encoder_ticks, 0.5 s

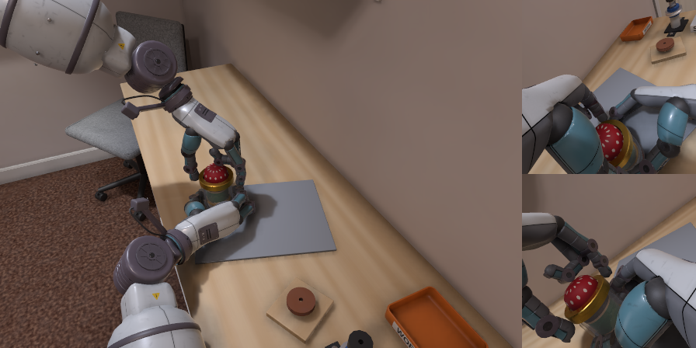R joints 84 -6 -73 92 -17 -60 139, 709 459 35, 33 89 -31, 94 -35 1, 61, tips 22 17 153, 30 98 155, 6 98 154. L joints 11 131 -4 102 -13 27 120, 711 463 88, -2 -2 -100, -81 59 0, 53, tips 21 -8 153, 21 -109 155, 9 -55 92. Torso joints 279. Camera 559 -123 570, 31 72 -63, 91 -42 -2
2999,1980,1215,3089,1858,1360,3630,61,22,17,153,30,98,155,6,98,154,2172,3534,2003,3209,1901,2355,3415,53,21,-8,153,21,-109,155,9,-55,92,279

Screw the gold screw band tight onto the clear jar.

2998,1980,1214,3087,1856,1360,3630,46,20,43,149,29,80,152,6,88,153,2193,3591,1947,3260,1944,2239,3503,53,22,-8,153,21,-109,155,9,-54,92,279
